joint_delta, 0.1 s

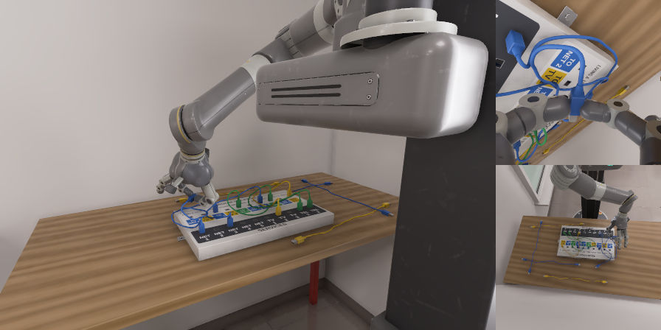R joints 27 86 55 127 70 -97 -68, 527 144 124, 54 -16 -82, 74 55 38, 7, tips 0 -19 159, 30 96 175, 0 11 157, -30 94 177. Torso joints 970. Base. Camera -217 405 404, 83 -50 -23, -52 -85 -1

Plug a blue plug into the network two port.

R498488458547364504450493t500520487i500497501m500476485r500500500 T496 B500500500
